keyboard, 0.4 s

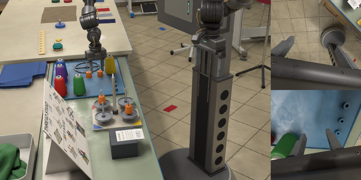R -243 879 1910, 0 100 0, 90 0 44, 52. L 244 572 1234, 0 100 0, -53 0 85, 110. Base. Camera 984, -2 47 88, 100 3 0

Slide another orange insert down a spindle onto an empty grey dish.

R> a45 f17 w77 q8
